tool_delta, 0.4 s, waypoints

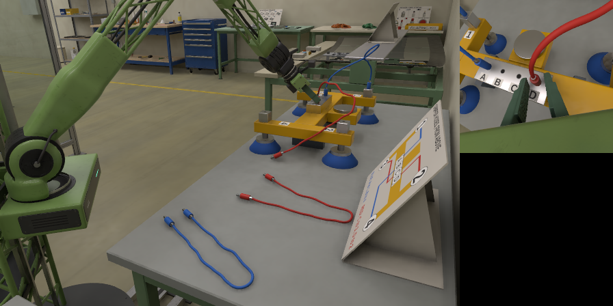R 326 378 1331, 70 71 1, 2 0 -100, 28. Base. Camera 533, -1 40 91, 100 4 0

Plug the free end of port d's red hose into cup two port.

R500507438498499498500 B500500500
